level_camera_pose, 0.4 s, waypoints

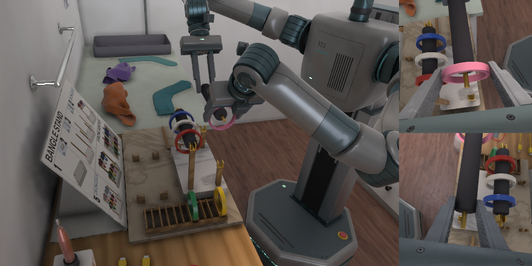R 37 408 866, 15 80 -58, -97 0 -24, 35. L 79 407 699, -15 78 61, 97 0 23, 79. Base. Camera 682, 2 56 83, 100 -4 0
R509602466515580442403500476035 L520602425485578561597500523079 B500500500

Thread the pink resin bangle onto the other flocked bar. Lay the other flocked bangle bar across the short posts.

R509602466515580442403500476000 L514603449485578561597500523069
